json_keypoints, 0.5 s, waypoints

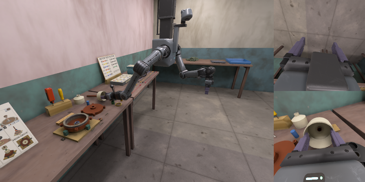R -415 -581 861, -97 0 -23, 0 100 0, 71. L 462 -44 873, 0 0 -100, 7 -100 0, 94. Base. Camera 459 -1400 1374, -47 80 -38, 87 50 -3
{"right": {"points": [-298.1, -580.9, 888.2, -414.8, -626.3, 860.4, -414.9, -535.6, 860.6]}, "left": {"points": [461.6, -43.9, 992.6, 466.0, -100.8, 872.7, 458.2, 12.9, 872.6]}, "base": [0.0, 0.0, 0.000]}

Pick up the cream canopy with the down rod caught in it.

{"right": {"points": [-309.5, -579.7, 932.7, -422.3, -637.9, 893.6, -423.4, -524.0, 893.1]}, "left": {"points": [461.4, -44.2, 992.7, 465.8, -101.1, 872.7, 458.0, 12.6, 872.6]}, "base": [-0.1, -0.1, 0.000]}
